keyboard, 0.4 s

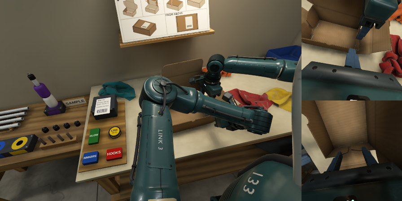R 239 519 505, 0 100 -1, -28 1 96, 60. L 246 494 391, -18 70 69, 97 0 26, 0. Base. Camera 600, -5 70 71, 100 7 0

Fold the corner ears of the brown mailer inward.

L> a88 r4 s41 k17 e1 l7
